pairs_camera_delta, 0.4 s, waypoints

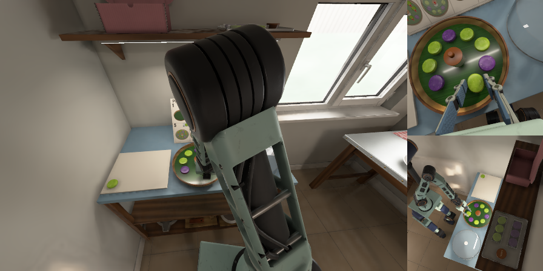R 15 195 725, 0 40 92, 100 2 -1, 47. Camera 673, 0 -75 -66

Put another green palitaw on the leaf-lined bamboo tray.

position x=+0 y=+10 z=+10 rotation rx=+0.0 ry=-0.1 rz=+0.0 grip=-1
